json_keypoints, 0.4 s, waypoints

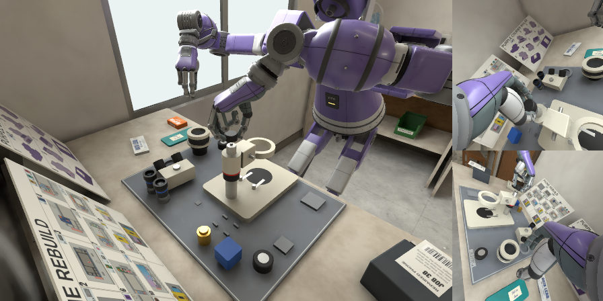R 447 -310 217, 0 -1 -100, 76 65 -1, 54, tips 15 13 125, 23 82 125, 6 81 125, -10 40 66. L 571 0 222, 0 0 -100, -79 61 0, 24, tips 15 -27 124, 24 -66 125, 6 -66 125, -10 -43 56. Base. Camera 932 361 514, -58 -60 -55, -72 69 -1
{"right": {"points": [446.9, -308.9, 337.5, 418.6, -333.8, 217.7, 475.0, -286.0, 217.2], "thumb": [14.9, 12.5, 124.7], "index": [23.5, 81.6, 125.4], "middle": [5.9, 81.3, 125.2], "ring": [-10.0, 40.3, 65.7]}, "left": {"points": [571.8, -0.2, 342.2, 553.7, 13.5, 222.3, 588.9, -13.7, 222.2], "thumb": [15.0, -26.6, 123.9], "index": [24.1, -65.9, 125.4], "middle": [6.1, -66.1, 125.0], "ring": [-10.0, -42.9, 55.6]}, "base": [0.0, 0.0, 0.000]}

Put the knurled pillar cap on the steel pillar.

{"right": {"points": [446.9, -308.8, 337.4, 418.5, -333.9, 217.7, 475.2, -285.8, 217.2], "thumb": [14.9, 12.3, 124.7], "index": [23.9, 82.3, 125.4], "middle": [5.9, 81.5, 125.9], "ring": [-10.0, 40.3, 65.2]}, "left": {"points": [571.3, 3.0, 334.0, 559.3, 10.1, 213.8, 582.9, -8.1, 214.1], "thumb": [17.0, -42.2, 119.6], "index": [22.8, -57.5, 123.2], "middle": [5.9, -58.6, 122.2], "ring": [-9.9, -42.5, 55.9]}, "base": [0.0, -0.1, -0.001]}
